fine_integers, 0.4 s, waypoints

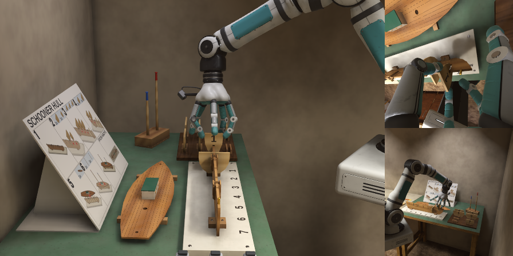R 545 195 131, -18 22 -96, -57 -82 -8, 51, tips 0 -34 147, 102 -34 137, 18 25 145, -21 30 147, -104 -34 137. Base. Camera -173 1214 517, 59 -76 -28, -79 -62 1
54492,19450,13064,-28314,8798,3619,5141,0,-3361,14660,10217,-3356,13713,1828,2525,14530,-2096,2969,14668,-10433,-3380,13669,0,0,0

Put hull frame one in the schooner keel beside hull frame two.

54481,19426,11201,-28314,8795,3609,3647,0,-3050,14572,10222,-3368,13704,1828,2538,14525,-1950,2637,14589,-10796,-3543,13358,0,3,0
